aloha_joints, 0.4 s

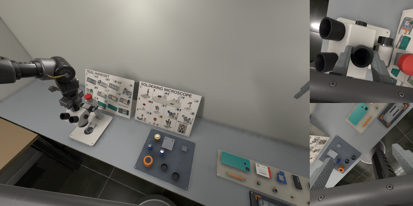R joints 159 51 -138 121 -83 38 -166, 391 -409 1371, 0 0 -100, -77 -64 0, 110. L joints 98 49 -126 86 -68 -11 25, 543 522 1058, 9 33 -94, 97 -23 1, 36. Torso joints 934. Base. Head 7 48. Camera 129 10 1628, 66 8 -75, 12 -99 0
[1.714, 0.847, -2.201, 1.505, -1.191, -0.196, 0.436, 0.32, 2.768, 0.898, -2.402, 2.104, -1.443, 0.659, -2.892, 1.00, 0.934, 0.000, 0.000, 0.000, 0.120, 0.846]

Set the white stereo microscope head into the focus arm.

[1.714, 0.847, -2.200, 1.510, -1.192, -0.196, 0.440, 0.45, 2.770, 0.900, -2.403, 2.104, -1.444, 0.659, -2.894, 1.00, 0.934, 0.000, 0.000, 0.000, 0.120, 0.846]
